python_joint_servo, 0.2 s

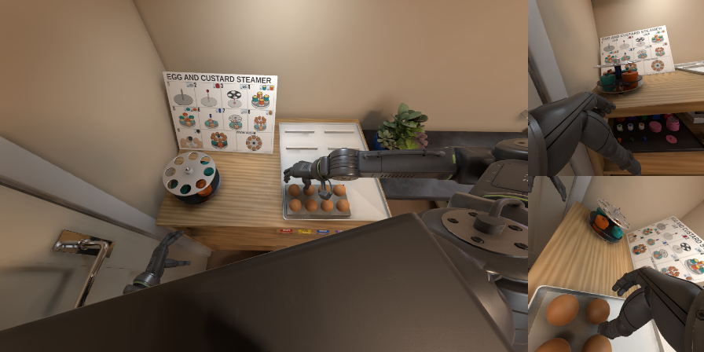R joints 54 76 -91 133 39 -36 30, 360 -199 86, 0 0 -100, 72 69 0, 53, tips 12 6 105, 20 72 105, 6 71 106, -8 34 56, -18 33 50. L joints -53 26 6 121 92 -17 -38, 265 216 9, 27 -57 -78, -96 -9 -27, 81, tips 13 10 103, 18 -89 104, 3 -90 105, -11 -90 102, -24 -88 86. Torso joints 798. Base. Head -15 60. Camera 115 -18 631, 48 -13 -87, -26 -97 0
right.servo_j([0.938, 1.327, -1.593, 2.313, 0.673, -0.633, 0.529])
right.gripper.move(0.053)
right.move_thumb(0.012, 0.006, 0.105)
right.move_index(0.020, 0.072, 0.105)
right.move_middle(0.006, 0.071, 0.106)
right.move_ring(-0.008, 0.034, 0.056)
right.move_little(-0.018, 0.033, 0.050)
left.servo_j([-0.926, 0.451, 0.108, 2.105, 1.612, -0.300, -0.663])
left.gripper.move(0.081)
left.move_thumb(0.013, 0.010, 0.103)
left.move_index(0.018, -0.089, 0.104)
left.move_middle(0.003, -0.090, 0.105)
left.move_ring(-0.011, -0.090, 0.102)
left.move_little(-0.024, -0.088, 0.086)
torso.move(0.798)
base.move(0.000, 0.000, 0.000)
head.move(-0.260, 1.047)

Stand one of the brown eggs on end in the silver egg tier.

right.servo_j([0.917, 1.315, -1.598, 2.293, 0.640, -0.617, 0.543])
right.move_index(0.020, 0.073, 0.105)
right.move_middle(0.006, 0.072, 0.106)
left.servo_j([-0.926, 0.451, 0.107, 2.105, 1.611, -0.300, -0.662])
